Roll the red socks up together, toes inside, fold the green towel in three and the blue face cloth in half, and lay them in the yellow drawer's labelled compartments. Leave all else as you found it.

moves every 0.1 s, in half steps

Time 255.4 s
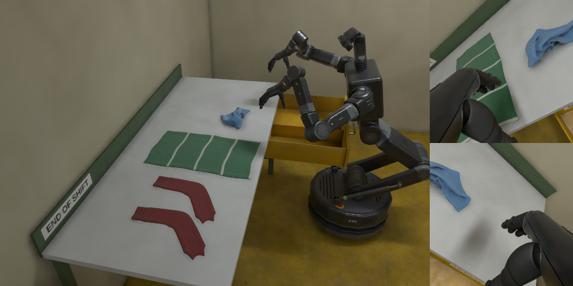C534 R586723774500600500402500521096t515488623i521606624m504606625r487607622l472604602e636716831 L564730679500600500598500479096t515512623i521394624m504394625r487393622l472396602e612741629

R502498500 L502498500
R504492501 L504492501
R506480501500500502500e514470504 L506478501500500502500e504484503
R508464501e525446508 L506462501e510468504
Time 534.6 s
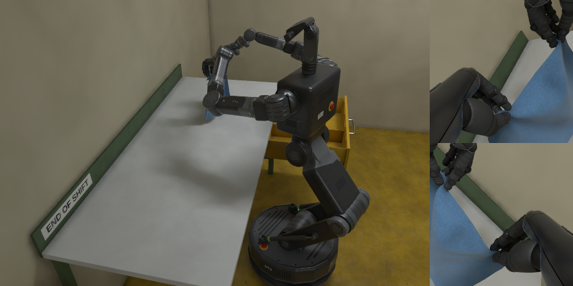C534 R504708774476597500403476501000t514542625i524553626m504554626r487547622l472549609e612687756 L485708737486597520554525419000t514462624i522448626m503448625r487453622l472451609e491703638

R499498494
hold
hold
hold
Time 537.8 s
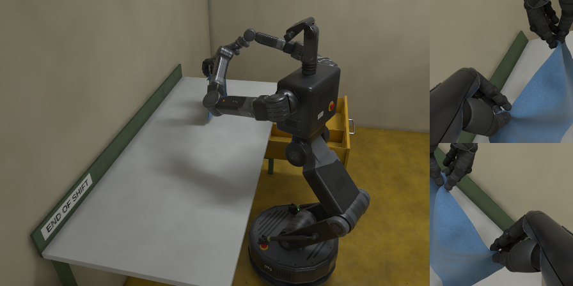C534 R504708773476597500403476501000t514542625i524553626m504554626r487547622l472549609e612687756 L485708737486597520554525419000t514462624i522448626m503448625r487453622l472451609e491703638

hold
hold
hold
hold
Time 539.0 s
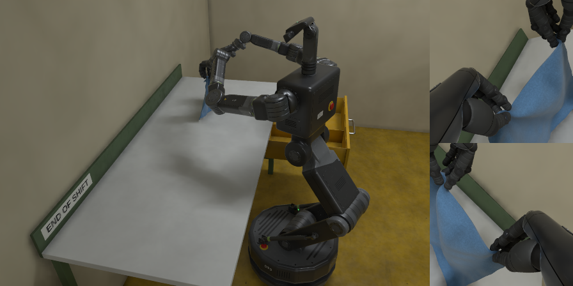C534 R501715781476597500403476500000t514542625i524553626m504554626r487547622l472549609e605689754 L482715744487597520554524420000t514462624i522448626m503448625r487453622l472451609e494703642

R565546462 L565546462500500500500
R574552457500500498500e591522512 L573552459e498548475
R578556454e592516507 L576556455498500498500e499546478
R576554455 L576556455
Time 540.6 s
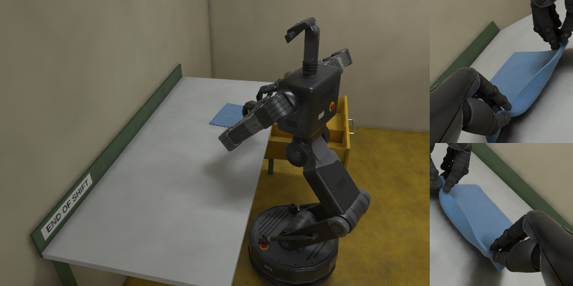C534 R558765750465594500406465500000t514542625i524553626m504553626r487547622l472549609e667697746 L538765714481594529552534422000t514462624i522448626m503448625r487453622l472451609e507743623

R519532485498500510500 L518532487507500505500e512514490
R514528486499498508500 L518528489508500503500
R512524490501500506500e514520488 L514524490506500503500
R509516491501500506500e519530483 L509518491506500503500
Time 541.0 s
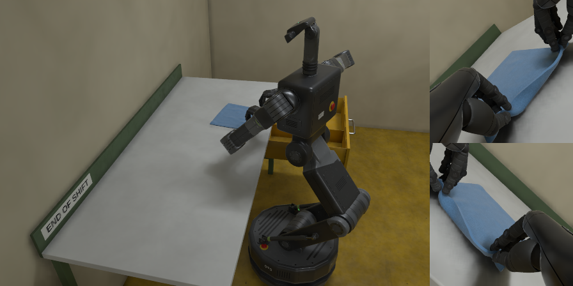C534 R561771748460592500408460500000t514542625i524553626m504554626r487547622l472549609e669699745 L542771712478592533551539424000t514462624i522448626m503448625r487453622l472451609e509746621

R509510495 L505510495
hold
hold
R496498497
hold
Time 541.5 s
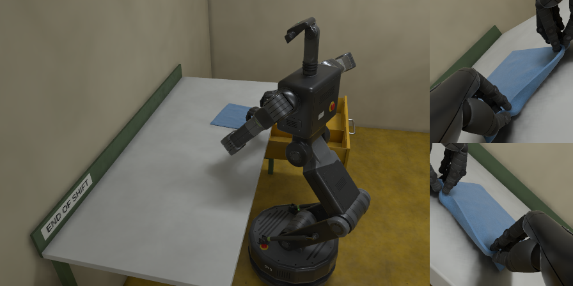C534 R562772748459591500409459500000t514542625i524553626m504554626r487547622l472549609e671702743 L542772712478591534551540424000t514462624i522448626m503448625r487453622l472451609e509747620

hold
hold
R496498497
R494498499 L498498500
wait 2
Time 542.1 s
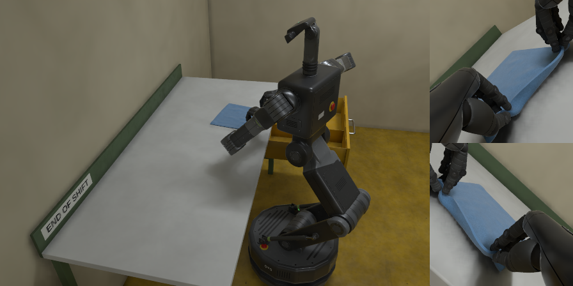C534 R561772748459591500409459500000t514542625i524553626m504554626r487547622l472549609e671702743 L542772712478591534551540424000t514462624i522448626m503448625r487453622l472451609e509747620

hold
Rt503521492i496487495m500494497r500502500l500502500 Lt503482493i498512496m501505498r500499500l500498501
R499498496t502506496i497498498m500502498r500509500l499509501 Lt502494497i499501498m501496499r500491500l499491501
R501498496t501489499i498510499m500511499r500518500l500514501 L500500498502500502500t501508500i500488500m501487500r500484500l499484501
R500498498502500502500t501483499i498515500m500514499r500519500l500517500 L501502496t501513501i500488499m501486500r500481500l500483500
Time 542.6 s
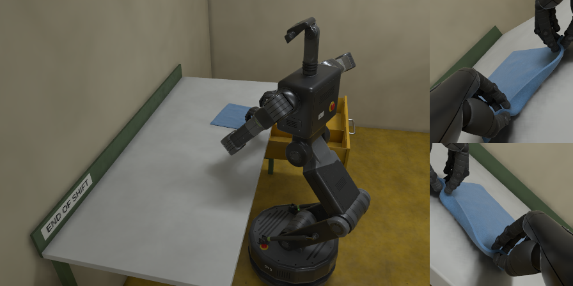C534 R562772748459591500409459500005t514539624i522557626m504560625r487559622l472559610e671702743 L542772712477591534551541424007t514464623i521443626m504441625r487442622l471440610e510747620

R500498498t502481500i498517499m500513500 Lt502515501i500483499m500486500r500487500
R501500496500500502500t501489500i499509499m500506500l501507499 L500500498502500502500t501509501i500491500m500493500r500493500l501493499
R500498498500500502500t500497500i499502499l501505500 L500500498t500503500m500497500l501496499
R501500496500500502500i500499500 L502500498
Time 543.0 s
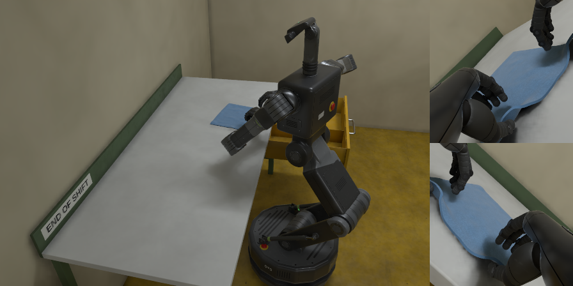C534 R562772748458591500409458500029t515525624i521569625m504569625r487568622l473570609e673704741 L543773712476591535550542425030t515476624i521431625m504431625r487432622l472430609e510747620

R501500496l500502500 L503500496502500500500t500499500i500501500m500501500
R503498494t500497500i500503500m500503500r500504500l500504500 L505498495t500502500i500498500m500498500r500497500l500496500
R507488493500500498500t500495500i500505500m500505500r500506500l500505500 L507490493498500500500t500504500i500496500m500496500r500495500l500494500
R509480491501500494500i500504500 L511480492494500497500r500495500
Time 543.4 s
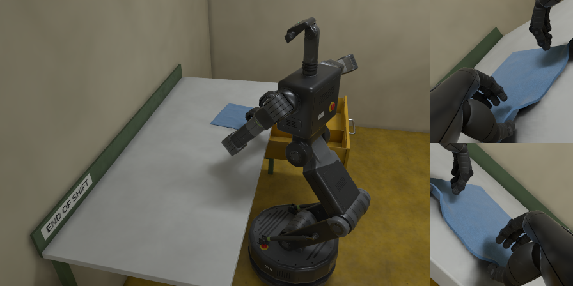C534 R564771747458591500409458500035t515522624i521572625m504572625r487573622l473575610e674703741 L544772711476591535550542424034t515478624i521429625m504429625r487428622l472426609e510748620

R503480492499498492500 L507478493494500497500i500497500m500497500
R496482497499498494500e488466514 L499484496494498497500
R496486499499500494500e490470513 L496486499496500497500
R499484504501502494500e493474509 L496486499497500495500
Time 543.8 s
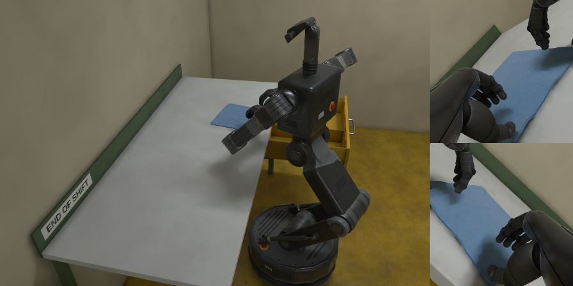C534 R564768747462593500407462499038t515520624i521573625m504574625r487574622l473576609e672695744 L545768710478592532551538423038t515479624i521427625m504427625r487426622l472424609e511747621

R500484502e497478506 L496488499496500497500
R498484500499500496500 L496486499496500497500
R496484497499500494500 L496484499496500497500
R496486499501500494500 L496486497494500497500
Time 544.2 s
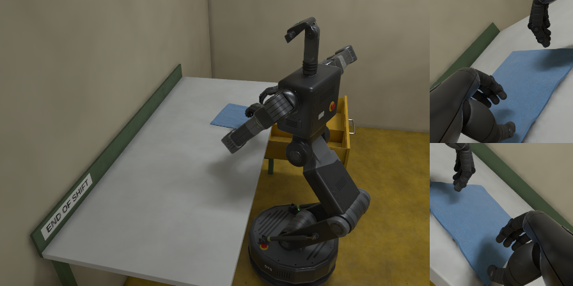C534 R565766748465594499406465500038t515520624i521573625m504574625r487574622l473576609e671692744 L544766710480594529552535422038t515479624i521427625m504427625r487426622l472424609e510746622

R496486501501502494500 L496486497494500497500
R496486499501502494500 L496486499496500497500
R496486499501500494500 L496486499496500497500
R489480504499500492500 L488480500495498495500e492486513
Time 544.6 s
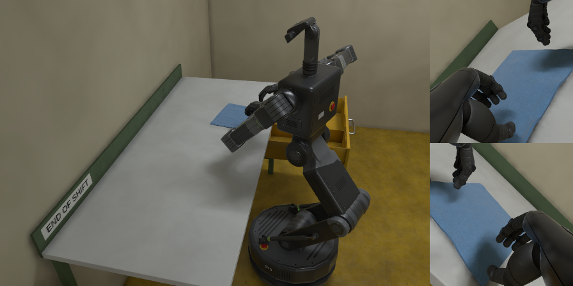C534 R564763748469595500405469500038t515520624i521573625m504574625r487574622l473576609e672691744 L544763710482595525553531421038t515479624i521427625m504427625r487426622l472424609e510745624

R469462517499502484500e473494518 L464462509487496490500
R442450531499504478500 L438452519482494487500
R418460544501506478500 L417464527482490487500
R406482546499508482500 L404482531486486488500
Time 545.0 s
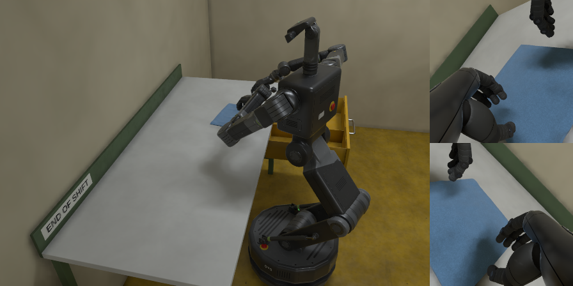C534 R552756755483599500401483503038t515520624i521573625m504574625r487574622l473576609e661691750 L531756714490599513560517422038t515479624i521427625m504427625r487426622l472424609e506739627

R399494547498508486500 L397494534489484490500
R399496547500508488500e388504531 L397496534491484493500e478470511
R399496549502508488500 L399496535491484493500e479468515
R399496549502510488500 L400496533491484493500e485468518
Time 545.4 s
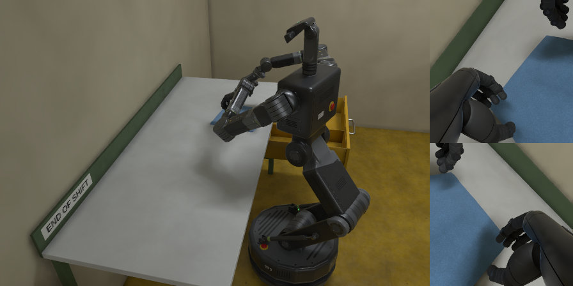C534 R531756766493600500401493509038t515520624i521573625m504574625r487574622l473576609e638693756 L509756721495600505569507428038t515479624i521427625m504427625r487426622l472424609e501734629

R402496545500510490500 L404496531493484493500e491468521
R413496539502508490500 L414496529495486493500e492470523
R437496528501506492500 L438496521497490495500
R459498518 L462498512496494497500
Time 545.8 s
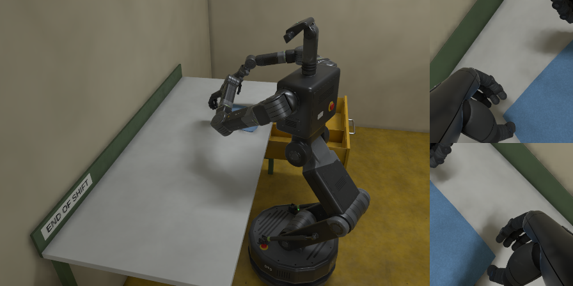C534 R515756773500600499401500514038t515520624i521573625m504574625r487574622l473576609e616693756 L493756726500600500575500434038t515479624i521427625m504427625r487426622l472424609e499728633

R483496507 L483496505
hold
R502498498
hold
